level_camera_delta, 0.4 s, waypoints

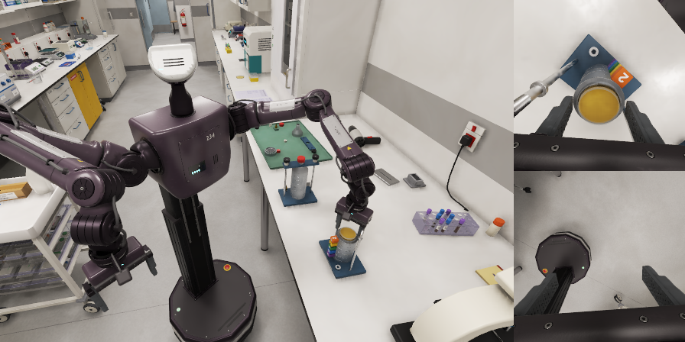R -306 586 342, 0 100 0, -69 0 -73, 110. L 320 736 638, 0 100 0, -74 0 67, 68. Base. Camera 901, -1 59 81, 100 1 0

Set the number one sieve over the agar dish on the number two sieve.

R500500500 L499406508500500500500 B500500500
